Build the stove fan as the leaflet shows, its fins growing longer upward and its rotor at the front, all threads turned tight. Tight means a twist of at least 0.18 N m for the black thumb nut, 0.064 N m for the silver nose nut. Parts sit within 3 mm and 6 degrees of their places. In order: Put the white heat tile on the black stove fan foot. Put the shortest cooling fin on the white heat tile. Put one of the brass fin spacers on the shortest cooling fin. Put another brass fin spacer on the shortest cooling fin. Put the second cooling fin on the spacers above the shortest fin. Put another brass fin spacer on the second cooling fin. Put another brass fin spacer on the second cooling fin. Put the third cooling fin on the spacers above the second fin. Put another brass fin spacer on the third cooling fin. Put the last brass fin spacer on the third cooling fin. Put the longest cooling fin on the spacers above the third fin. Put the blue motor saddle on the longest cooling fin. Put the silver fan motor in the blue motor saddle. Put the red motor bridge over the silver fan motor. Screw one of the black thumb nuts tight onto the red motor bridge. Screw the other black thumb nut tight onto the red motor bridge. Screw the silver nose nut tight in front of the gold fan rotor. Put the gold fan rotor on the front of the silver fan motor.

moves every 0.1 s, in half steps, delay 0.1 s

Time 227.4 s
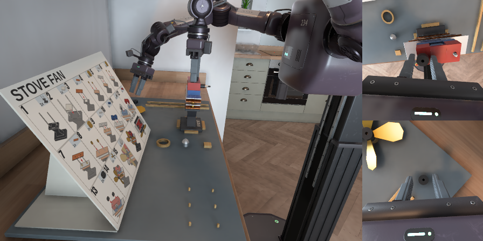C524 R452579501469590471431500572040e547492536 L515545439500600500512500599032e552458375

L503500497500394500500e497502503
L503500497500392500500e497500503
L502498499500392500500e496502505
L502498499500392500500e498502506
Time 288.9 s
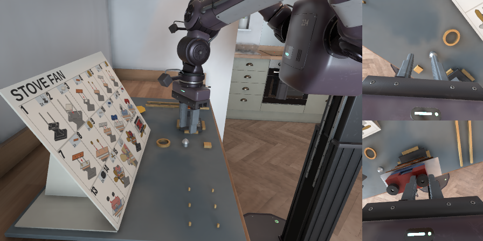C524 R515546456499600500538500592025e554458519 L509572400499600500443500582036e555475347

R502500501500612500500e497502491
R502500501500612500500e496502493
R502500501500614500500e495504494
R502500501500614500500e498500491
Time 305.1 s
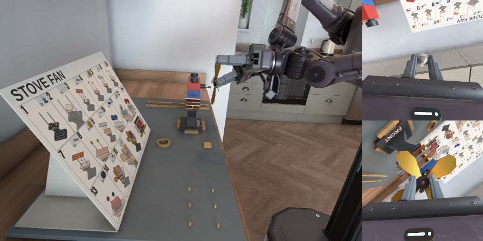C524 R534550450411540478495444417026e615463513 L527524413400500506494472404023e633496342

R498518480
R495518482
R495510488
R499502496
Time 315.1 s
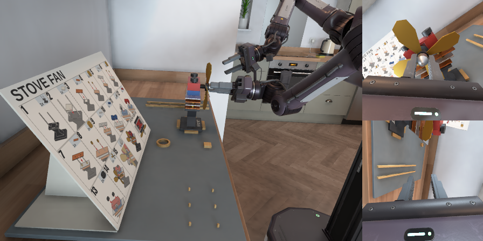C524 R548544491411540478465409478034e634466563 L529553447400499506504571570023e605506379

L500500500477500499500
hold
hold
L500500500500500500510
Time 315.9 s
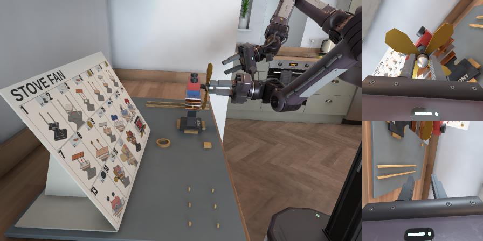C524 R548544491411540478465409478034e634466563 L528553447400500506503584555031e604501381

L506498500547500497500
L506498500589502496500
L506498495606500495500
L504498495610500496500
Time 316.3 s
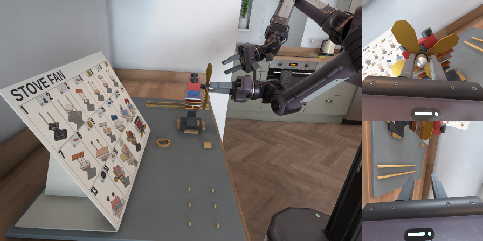C524 R548544491411540478465409478034e634465563 L529553448400500506505550586031e605507378

L502498499610500496500e521564479
L504500499608500495500
L504498499608500495500
L504498499608500495500e524556490
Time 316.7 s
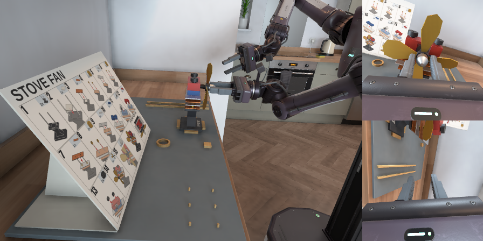C524 R548544491411540478465409478034e634465563 L529553447400500506505469595031e610522373

L504498501608500495500
L504500499608500495500e521546498
L504500499610500496500
L504498499610500496500
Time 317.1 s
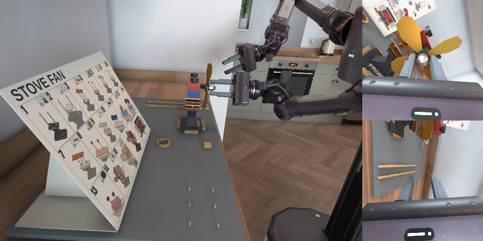C524 R548544491411540478465409478034e634466563 L529553447400500506502408540031e616533371

L502498499608500495500e525542501
L502498501608500495500
L504498501610500496500e525538506
L504500499610500496500
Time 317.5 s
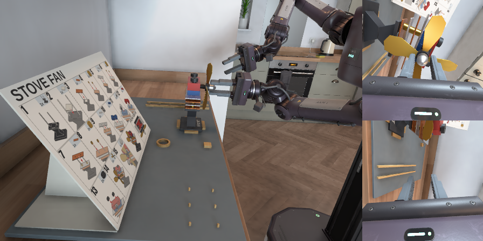C524 R548544491411540478465409478034e634466563 L529553447400500506497409459031e622543371

L502498499608500495500
L502498499610502496500e528536511
L504498501610502496500
L504498501609500493500
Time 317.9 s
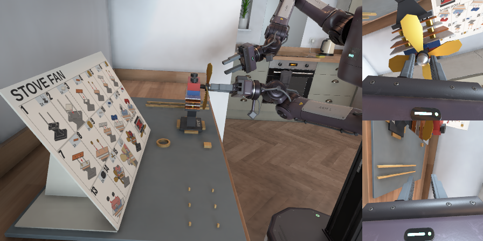C524 R548544491411540478465409478034e634466563 L529553447400500506494470405031e628551372

L502500499609500493500e528534519
L502498501610500496500
L502498499610500496500e530534524
L504500499608500495500
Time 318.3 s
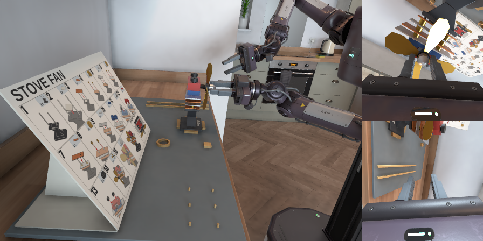C524 R548544491411540478465409478034e634466563 L529553447400500506495552415031e635560377

L502498499608500495500e533530529
L502498499602500495485
L502498499563500498500
L504500499521500500500
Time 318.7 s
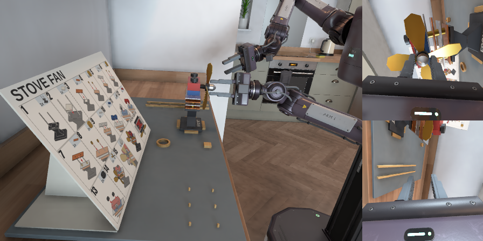C524 R548544491411540478465409478034e634465563 L529553447400500506498597475031e643567383

L502498499
hold
hold
L502498499492500500500
L502498499453500503504e478484483
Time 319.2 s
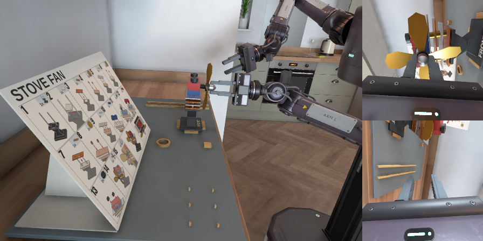C524 R548544491411540478465409478034e634466563 L529553447400500506498598478023e644568384

L502498499413500505500
L501498498394500505500e461466469
L502498501392500505500
L502498501392500505500
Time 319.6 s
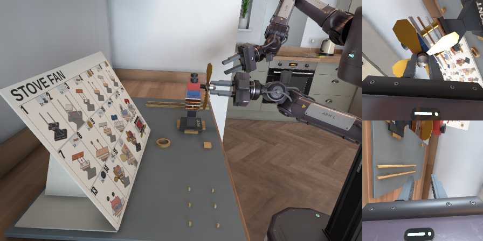C524 R548544491411540478465409478034e634466563 L529553447400500506496571430023e638563379

L502498501389500506500e463462478
L502498501389502506500
L502498501392502505500
L502498501392500505500e467460486
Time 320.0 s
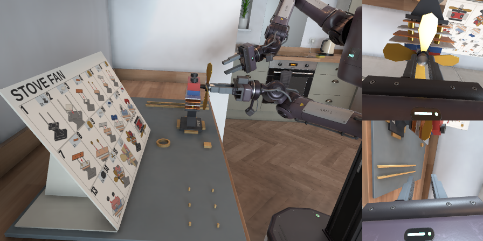C524 R548544491411540478465409478034e634466563 L529553447400500506494495400023e631555374

L501498502389500506500
L501498502389502506500
L501498502390502504500e471458491
L501498502390500504500
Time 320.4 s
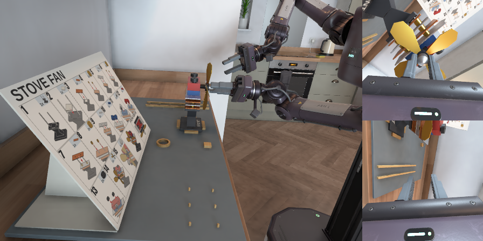C524 R548544491411540478465409478034e634466563 L529553447400499505497429430023e624547371

L501500502390500504500e471458498
L501500502392500505500
L501500502393500503500e476456497
L501500502391500502500
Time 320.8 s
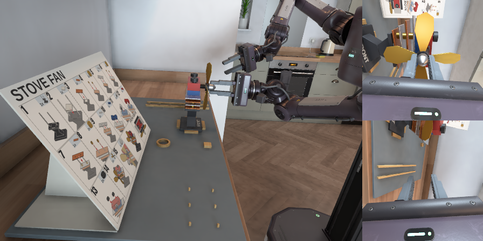C524 R548544491411540478465409478034e634466563 L529553447400499505502401516023e618538371

L502500501390500504500e477452501
L502502501390502504500
L502500501392500505500e476448510
L502500501392500505500
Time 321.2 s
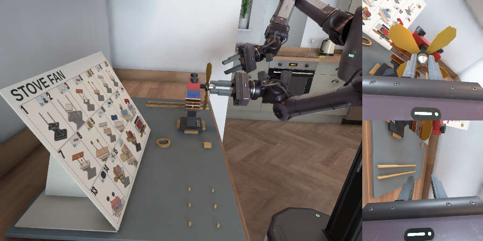C524 R548544491411540478465409478034e634466563 L529553447400499506505438578022e612527372

L502500501392500505500
L502500501392500505500e480442519
L501500502392500505500
L501500502390500504500
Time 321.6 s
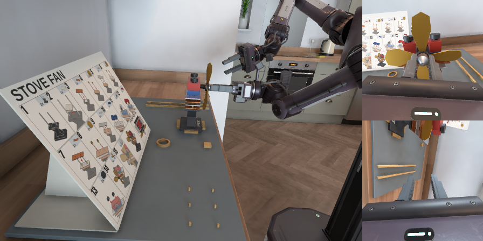C524 R548544491411540478465409478034e634466563 L529553447400499506505527596022e607514376

L501498502398502505500
L501498502439502502500
L501500502479500500500
hold
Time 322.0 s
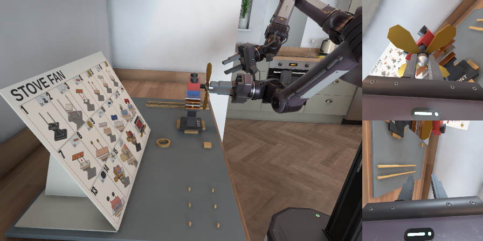C524 R548544491411540478465409478034e634466563 L529553447400500506503582557022e605502380

hold
L501500502502502501510
L501500502502502501509
hold
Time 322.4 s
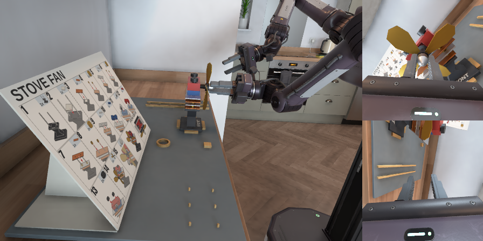C524 R548544491411540478465409478034e634466563 L529553447400499506503583556022e604502381

hold
hold
hold
L506498500526500497500
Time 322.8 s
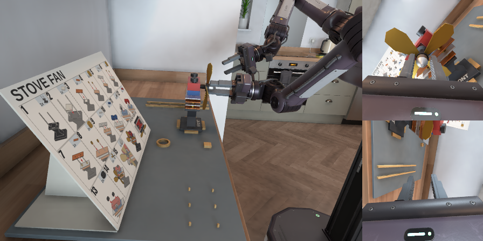C524 R548544491411540478465409478034e634466563 L528553447400499506503583556031e604502381

L506498500570500496500
L504500499600500495500
L502500499611500494500
L503498497610500496500
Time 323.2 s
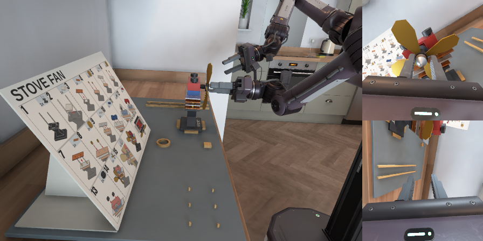C524 R548544491411540478465409478034e634466563 L529553448400500506505550587031e606510377

L502498499608500495500e523560480
L502498501608500495500
L504498501610500496500
L504498499610500496500e523550492
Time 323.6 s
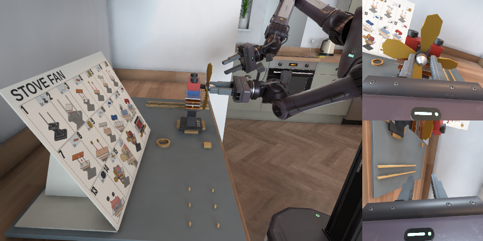C524 R548544491411540478465409478034e634466563 L529553447400501506506468594031e611524372

L502498499608500495500
L502498499608500495500
L504500499611500494500e525546499
L504498501611500494500
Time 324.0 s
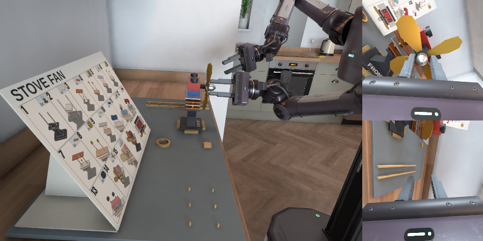C524 R548544491411540478465409478034e634466563 L529553447400500506502408539031e617535370

L504498501610500496500
L504500501608500495500e525540506
L502500499608500495500
L502496499610500496500
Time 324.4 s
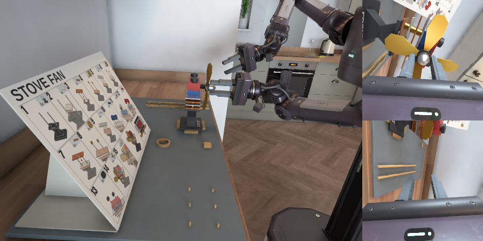C524 R548544491411540478465409478034e634466563 L529553447400501506497410457031e623545371

L504498499611500494500e528536513
L504498501611500494500
L502498501608500495500
L502500499608500495500e528534517
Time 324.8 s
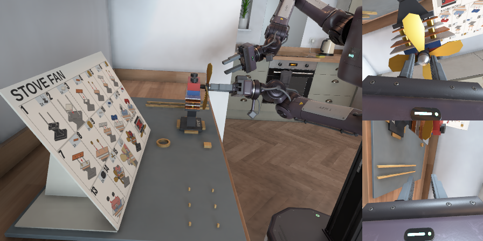C524 R548544491411540478465409478034e634466563 L529553447400500506494473404031e630553373

L504498499610500496500
L502498499611500494500
L502498501609500493500e532532526
L502498499608500495500
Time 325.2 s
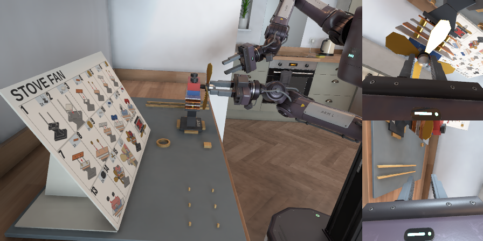C524 R548544491411540478465409478034e634466563 L529553447400500506495554416031e637562378

L502498499610500496500e534530531
L504500499585500496485
L502498499538500499500
hold
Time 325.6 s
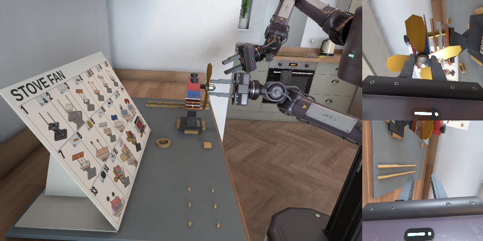C524 R548544491411540478465409478034e634466563 L529553447400500506498596471031e644568384

L502498499502500501500
hold
hold
hold
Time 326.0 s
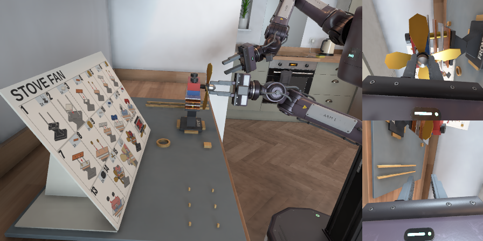C524 R548544491411540478465409478034e634466563 L529553447400500506499598481022e645568385

L502498499
L502498499475500501500
L502498499430500504500e472478477
L502498499400500505500
L501498498391500507500e459466469
